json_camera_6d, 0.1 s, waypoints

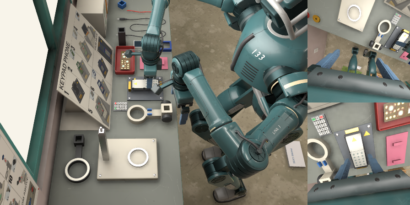R -18 -94 1413, -4 56 83, -2 -83 56, 53. L 81 11 1135, -3 56 82, -18 -81 55, 110. Base. Camera 1177, 3 -56 -82
{"right": {"position": [-0.018, -0.094, 1.413], "rotation": [-0.999, -0.006, -0.048, -0.022, -0.826, 0.563], "gripper": 0.053}, "left": {"position": [0.081, 0.011, 1.135], "rotation": [-0.983, 0.132, -0.131, -0.183, -0.815, 0.550], "gripper": 0.110}, "base": [0.000, 0.000, 0.000]}

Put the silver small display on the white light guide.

{"right": {"position": [-0.023, -0.133, 1.409], "rotation": [-0.999, -0.010, -0.052, -0.021, -0.835, 0.550], "gripper": 0.053}, "left": {"position": [0.081, 0.011, 1.135], "rotation": [-0.983, 0.132, -0.131, -0.183, -0.815, 0.550], "gripper": 0.110}, "base": [0.000, 0.000, 0.000]}
